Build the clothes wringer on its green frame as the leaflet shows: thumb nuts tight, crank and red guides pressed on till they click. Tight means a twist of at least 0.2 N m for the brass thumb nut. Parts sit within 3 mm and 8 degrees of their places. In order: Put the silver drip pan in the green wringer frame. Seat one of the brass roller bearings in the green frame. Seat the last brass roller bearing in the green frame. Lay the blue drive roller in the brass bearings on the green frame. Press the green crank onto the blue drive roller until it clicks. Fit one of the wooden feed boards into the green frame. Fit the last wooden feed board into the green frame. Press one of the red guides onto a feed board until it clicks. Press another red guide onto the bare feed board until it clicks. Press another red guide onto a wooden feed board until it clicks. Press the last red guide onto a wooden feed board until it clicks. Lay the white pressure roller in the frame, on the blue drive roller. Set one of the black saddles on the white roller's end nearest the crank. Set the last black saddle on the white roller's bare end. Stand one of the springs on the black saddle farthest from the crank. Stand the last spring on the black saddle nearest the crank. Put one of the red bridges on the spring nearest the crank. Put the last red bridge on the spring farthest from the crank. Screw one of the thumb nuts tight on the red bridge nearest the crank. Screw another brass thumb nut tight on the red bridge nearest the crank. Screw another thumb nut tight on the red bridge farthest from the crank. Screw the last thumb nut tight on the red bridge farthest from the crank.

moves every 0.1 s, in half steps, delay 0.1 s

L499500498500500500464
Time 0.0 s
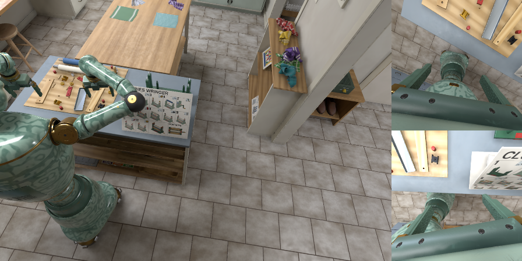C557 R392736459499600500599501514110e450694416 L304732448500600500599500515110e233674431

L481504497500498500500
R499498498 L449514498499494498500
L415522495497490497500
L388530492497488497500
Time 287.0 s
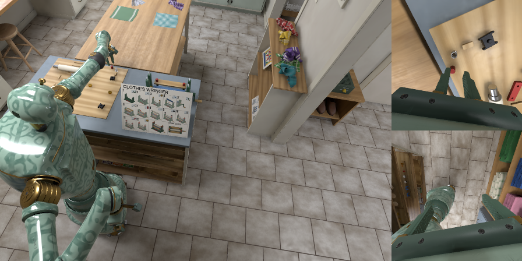C557 R445737306500600501517501401110e410704246 L370786580500600500432500426028e379719508

B475519485
B480515488
B486511491
B491507494
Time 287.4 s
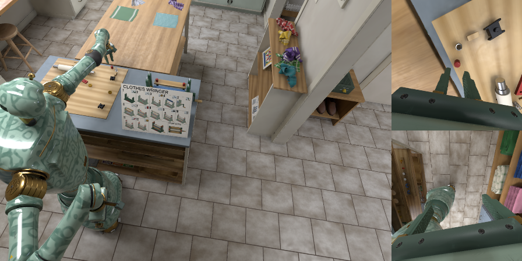C557 R431737308501600501513501401110e393704249 L368786585500600500429500429028e373719513

hold
hold
hold
hold
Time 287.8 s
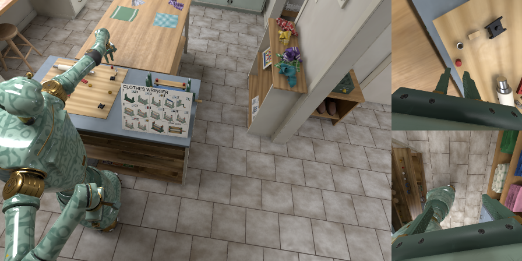C557 R429737308500600501512501401110e389704250 L368786585500600500429500430028e372719514

hold
L502512495500500500508
L503524489
L501538490
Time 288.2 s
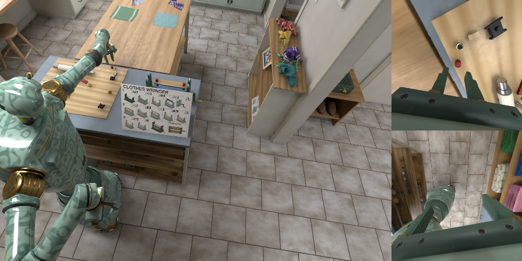C557 R429737308500600501512501401110e389704250 L368788585500600500429500430036e373720514

L500546496
L499542498
L498530501
L500518500
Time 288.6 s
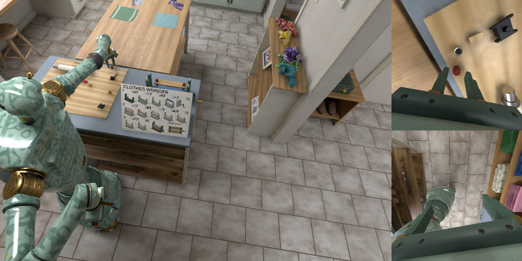C557 R429737308500600501512501401110e389704250 L368797584500600500429500430036e373725513

L500512500
hold
hold
hold
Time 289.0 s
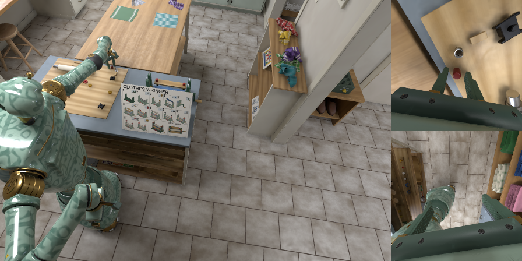C557 R429737308500600501512501401110e389704250 L368799584500600500429500430036e372727513

L500498500500500500464
hold
hold
hold
L499484498
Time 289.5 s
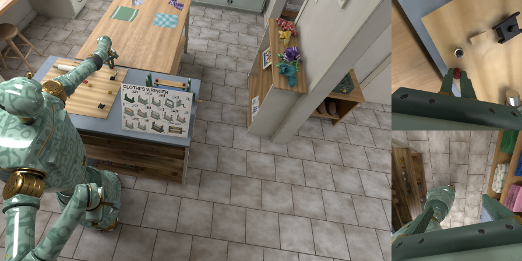C557 R429737308500600501512501401110e389704250 L369799584500600500429500430016e372727514

L502454495
L514430476499504498500
L532418446499506498500
L547420420500508500500e611430433
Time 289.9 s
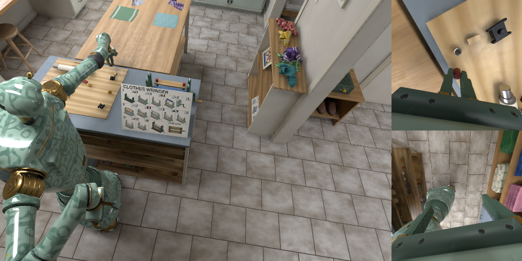C557 R429737308500600501512501401110e389704250 L370789581501600500428501431016e384718509

L556428406499510503500e606438419
L558436402496510502500e590448415
L563440402496510502500e578452410
L567442405496510502500e566452407
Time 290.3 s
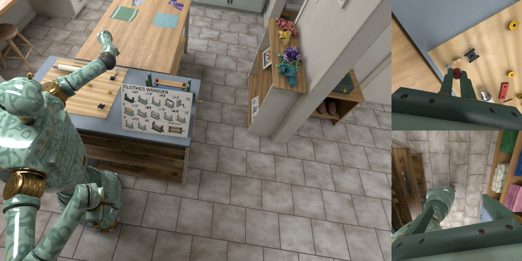C557 R429737308500600501512501401110e389704250 L382774562501600501424502436016e404706490

L572442406496510502500
L575442412498510501500
L579440416497510499500
L584440420497508499500
